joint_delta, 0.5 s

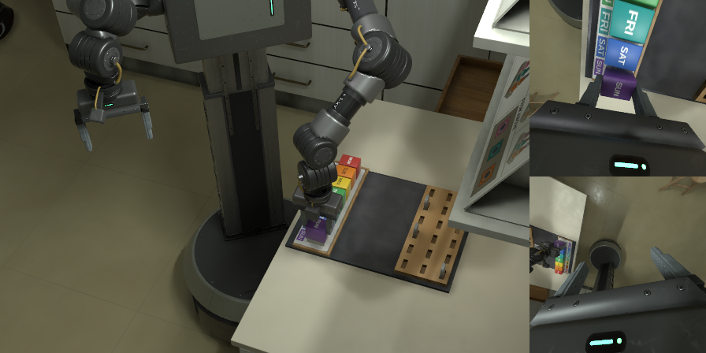R joints 141 27 -135 87 -78 45 136, 543 -326 520, 0 0 -100, 0 -100 0, 110. L joints 88 2 -128 81 -53 9 -46, 506 82 82, -9 0 -100, 58 81 -5, 51. Torso joints 875. Base. Camera 1781 -226 1606, -69 10 -71, 22 97 -7

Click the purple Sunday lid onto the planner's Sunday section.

R500501500501500500500500 L493503500514506477508489 B500500500
